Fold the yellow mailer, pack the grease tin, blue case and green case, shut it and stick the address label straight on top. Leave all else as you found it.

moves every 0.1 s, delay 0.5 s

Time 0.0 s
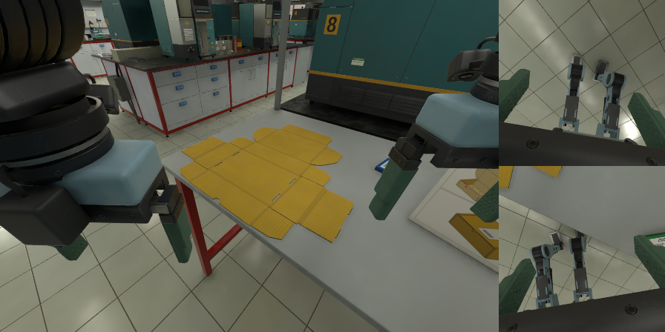C537 R552548282500600500600500497110e621516256 L467555275499600500600501496110e392514273

hold
R500498500e500503503 L500498500
R500493500e498508510 L500493500e502502505
R500486500e496508514 L500486500e503501507
R500480500e495504513 L500480500e503494505
R500475499501500500500e493499512 L500474499501500500500e504489503
R500476499e494495509 L500476499e504488502
R500480499e495492506 L500480500e503487501
R500481500e496487503 L500481500e502486500
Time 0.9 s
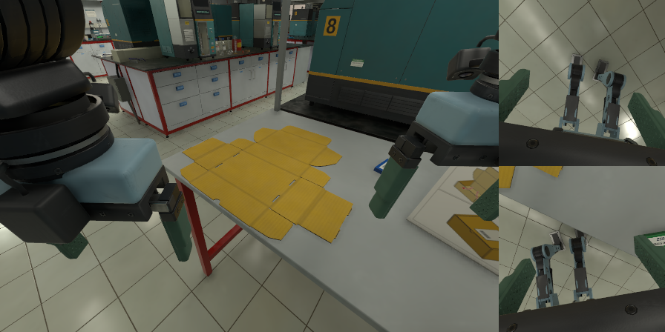C537 R552547283500600501600500497110e621521260 L467555275500600500600500496110e392517275

R500481500e498483499 L500481500e501485499
R500482500e499482498 L500482500e501486499
R500481500e499481498 L500481500e501485499
R500478500e499478497 L500479500e501482498
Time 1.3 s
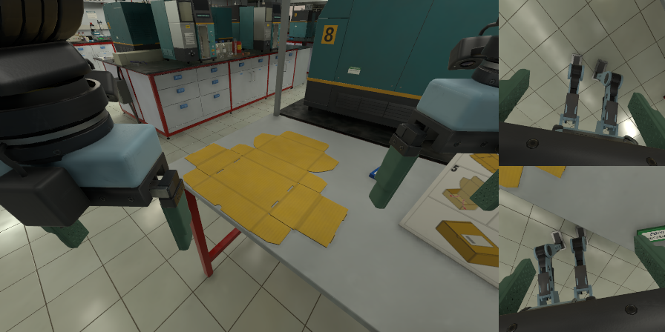C537 R552546285500600502600500497110e618527266 L467553278500600501600501496110e394520278

R500477500e499477495 L500478499e501481497
R500480499e499480496 L500480499e501484497
R500485499e499485497 L500484500e501487498
R500485500e499484496 L500484501e500486497
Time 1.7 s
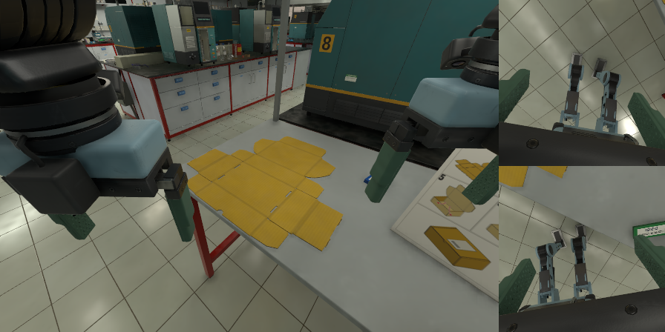C537 R552546288500600502600500497110e617529269 L467553281500600501600500497110e394523281

R500484501e499481494 L500484501e501485496
R500488501e500482493 L500488500e500487495
R500495502499500500500e500490495 L500495501499500500500e501495498
R501501502 L500501501e500504501
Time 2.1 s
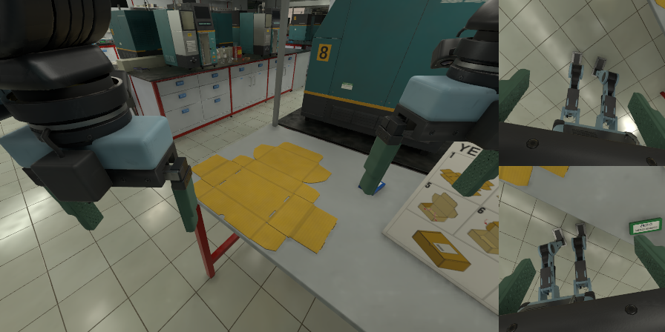C537 R552547291500600501600500497110e617529271 L467554284500600501600500496110e395525284

Le500505502
R500499500
hold
hold
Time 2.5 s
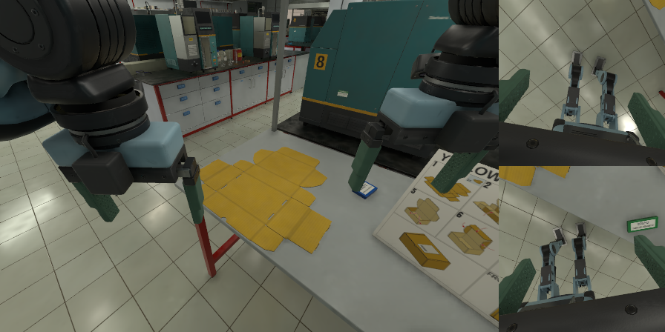C537 R553552298500600501600500497110e617533274 L467559290500600500600500496110e395531288

hold
B501503497
B502506494
B503510490
